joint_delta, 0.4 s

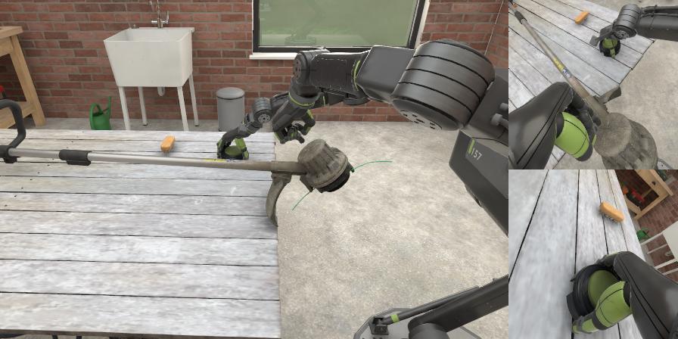R joints 73 46 -88 49 63 -44 41, 653 -470 14, 0 -1 -100, 91 -41 1, 94, tips 16 -5 124, 21 103 124, 3 104 125, -13 102 121, -27 99 105. L joints 116 -4 -111 73 -59 52 -130, 451 -180 237, -41 -16 -90, -84 45 31, 0, tips 21 -44 80, 17 -48 124, 6 -43 74, -10 -40 66, -22 -39 60. Torso joints 336. Camera 538 591 620, 3 -85 -52, -100 -4 0

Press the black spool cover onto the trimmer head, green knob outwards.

R520515508528498470499485t500544500i499473504m501477499r501490502l499497501 L501501500501500500501500t500500500i500500500m500500500r500500501l500500500
